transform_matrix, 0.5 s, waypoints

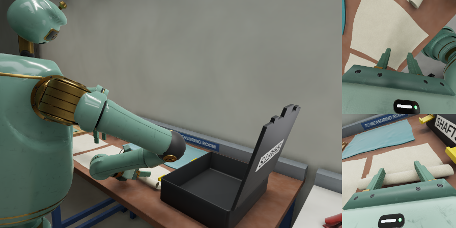R 415 -137 36, 92 1 -40, 0 -100 -1, 80. L 380 104 119, 0 0 -100, -94 -34 0, 45. Base. Camera -203 -805 509, 75 62 -24, 65 -76 4
right matrix: 0.402 0.002 0.916 0.415 -0.007 -1.000 0.006 -0.137 0.916 -0.009 -0.402 0.036; gripper: 0.080
left matrix: 0.342 -0.940 -0.001 0.380 -0.940 -0.342 0.001 0.104 -0.001 0.000 -1.000 0.119; gripper: 0.045
base: 0.000 0.000 0.000

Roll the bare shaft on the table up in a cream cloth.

right matrix: 0.411 0.003 0.912 0.429 0.000 -1.000 0.004 -0.137 0.912 -0.002 -0.411 0.029
left matrix: 0.342 -0.940 -0.001 0.380 -0.940 -0.342 0.001 0.104 -0.001 0.000 -1.000 0.120
